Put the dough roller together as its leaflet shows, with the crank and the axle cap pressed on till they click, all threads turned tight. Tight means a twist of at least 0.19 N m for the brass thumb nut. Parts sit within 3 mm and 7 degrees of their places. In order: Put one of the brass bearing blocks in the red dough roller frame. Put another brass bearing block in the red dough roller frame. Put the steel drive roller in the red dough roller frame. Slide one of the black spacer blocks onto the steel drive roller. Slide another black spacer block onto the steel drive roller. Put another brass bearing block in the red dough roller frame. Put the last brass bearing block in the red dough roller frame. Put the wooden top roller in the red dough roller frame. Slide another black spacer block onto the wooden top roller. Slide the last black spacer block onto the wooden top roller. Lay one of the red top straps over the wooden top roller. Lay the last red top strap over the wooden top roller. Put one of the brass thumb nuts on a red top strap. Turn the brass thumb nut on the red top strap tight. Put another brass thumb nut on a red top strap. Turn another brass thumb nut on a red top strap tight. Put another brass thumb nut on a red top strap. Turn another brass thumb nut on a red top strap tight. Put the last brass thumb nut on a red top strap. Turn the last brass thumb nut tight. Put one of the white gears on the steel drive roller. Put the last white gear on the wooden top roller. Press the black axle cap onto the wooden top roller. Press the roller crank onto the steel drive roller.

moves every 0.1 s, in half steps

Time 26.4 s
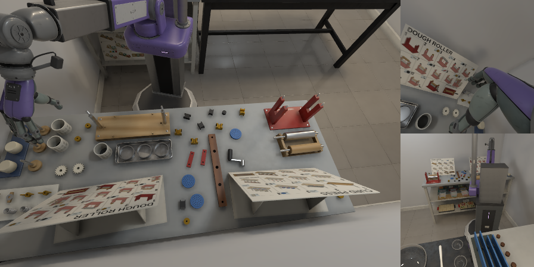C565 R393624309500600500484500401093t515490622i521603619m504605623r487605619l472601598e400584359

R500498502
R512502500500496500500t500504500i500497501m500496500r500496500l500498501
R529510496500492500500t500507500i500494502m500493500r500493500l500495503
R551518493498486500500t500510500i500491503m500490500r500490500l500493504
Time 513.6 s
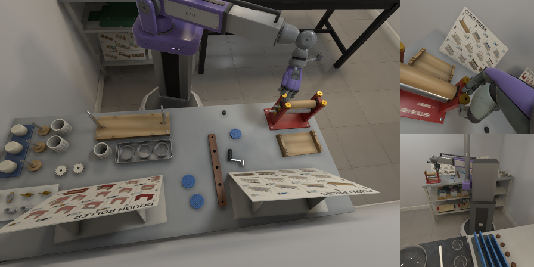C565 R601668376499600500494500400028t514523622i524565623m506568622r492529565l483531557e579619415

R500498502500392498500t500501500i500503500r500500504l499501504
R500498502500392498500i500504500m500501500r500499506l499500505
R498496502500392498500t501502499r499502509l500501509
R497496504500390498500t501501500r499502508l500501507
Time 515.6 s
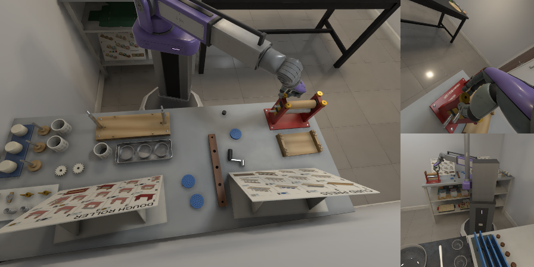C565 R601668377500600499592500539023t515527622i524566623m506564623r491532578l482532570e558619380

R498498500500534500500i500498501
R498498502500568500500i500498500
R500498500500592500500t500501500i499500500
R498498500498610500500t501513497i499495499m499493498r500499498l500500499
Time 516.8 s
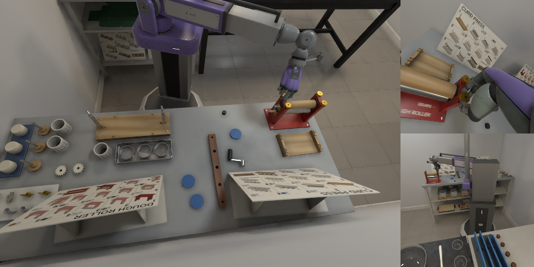C565 R601668377501600501469501405016t513530621i523562622m506560622r492529570l484530560e579619415

R499496496498622502500t505520493i499492498m500492497r500499496
R499496496498602502500t505516495i499494499m500494498r500500496l500500498
R499496496500578502500t505512496i500496499m500495498r500500496l500501499
R497496495500544502500t505510497i500497499m500496498l500501499
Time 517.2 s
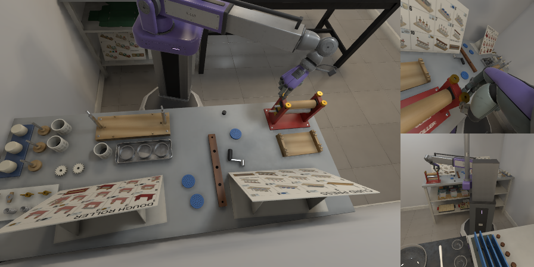C565 R601668377500600499417500444017t513530621i523563622m506561623r492529566l483531557e597619407

Rt505508498i500498500r500500497
R497496495500504500500t505512496i499496499m500495497
Rt506519493i498493498m499492496l501500501
Rm499493497
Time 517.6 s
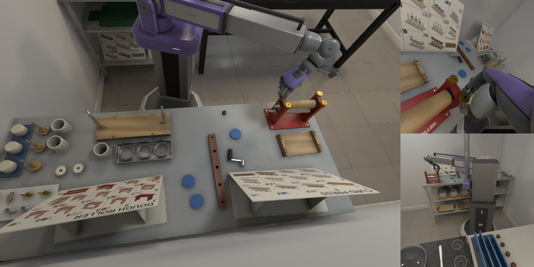C565 R601668377500600500416500446017t514529621i523562622m506560622r492529564l483531556e599619406

R499496494500498500500t503509497i500497499m500496499r500500499
R499496494500490500500t500499500i501500500m501500500r499500500l499500500
R499496494500476500500i501500500m501501500r499500500
R501496496500458500500t500499500i500501500m500501500r500500499
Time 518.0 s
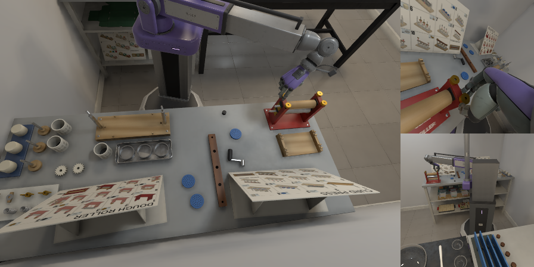C565 R601668376500600500422500437021t513527622i524563622m506562623r491528565l482531556e597619407

R500498498500436500500i500502501m500501500r501500500l501500500
R500498500500412500500t501500500m500501500
R500498502500398500500t501497500i500504500m500504500
R498498502498392498500i500503500m500503500
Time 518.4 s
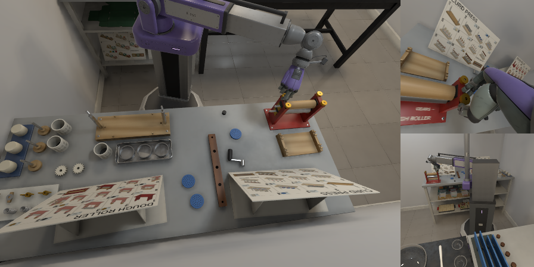C565 R602668376499600500475500403026t514524622i524566623m506565623r493528565l483531556e584619414

R498498502498392498500t499497500
R500498502500394498500t500501500i500502500m500503500r499500503l500499504
R499498504500392498500i500502500m500504500l500500509
R498498502500392498500t501502500r499502509l500500507
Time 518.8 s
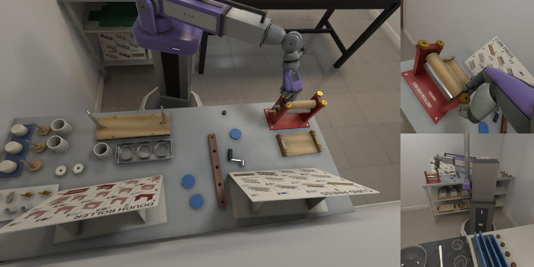C565 R602668377499600500550501413029t514524622i524569623m506569623r492529569l483530561e565619413

R496496501500392498500l500502509
R496496501500392498500r500500504
R496498501503392496500r500501503l500501505
R498498502503392496500r500501503
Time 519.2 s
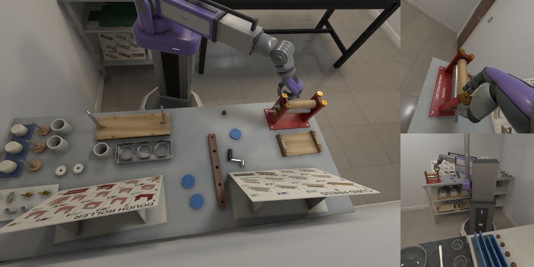C565 R602668377499600499596501473029t515525622i524569623m506570623r492530577l482532569e554619399

R498496502502402498500l500501502
R498496502502422498500l500501502
R498496502502446498500
hold
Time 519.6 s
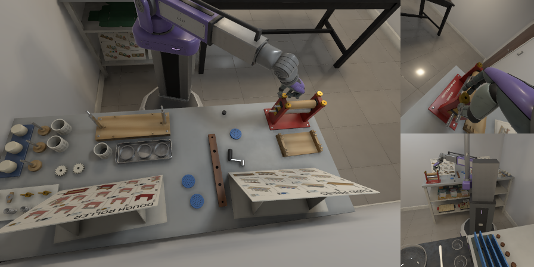C565 R602668377500600498598500520029t515525622i524569623m506570623r492531578l482532570e555619386

hold
R496498499502500500500
hold
R498498500502498500500t500502500i500496500m500498500
